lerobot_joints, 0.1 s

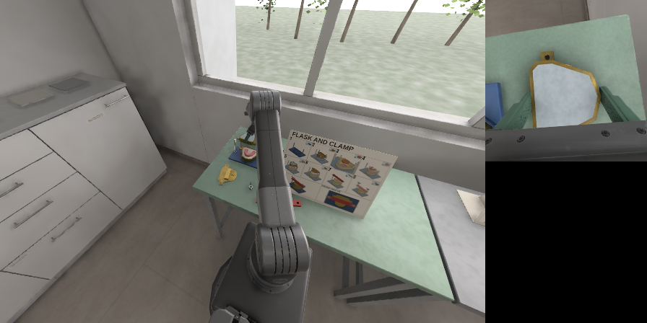R joints -28 72 39 22 59 112, 716 361 878, 2 38 -93, 100 -7 0, 95. Torso joints 522. Base. Camera -94 36 1563, 62 29 -73, 42 -91 0
{"j1.pos": -28.0, "j2.pos": 71.7, "j3.pos": 39.2, "j4.pos": 22.0, "j5.pos": 59.0, "j6.pos": 112.1, "grip.pos": 86, "t1.pos": 521.9, "forward.pos": 0.0, "left.pos": 0.0, "turn_left.pos": 0.0}

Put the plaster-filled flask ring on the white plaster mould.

{"j1.pos": -27.4, "j2.pos": 70.8, "j3.pos": 36.0, "j4.pos": 22.5, "j5.pos": 66.9, "j6.pos": 103.1, "grip.pos": 77, "t1.pos": 522.1, "forward.pos": 0.2, "left.pos": -0.2, "turn_left.pos": 0.0}
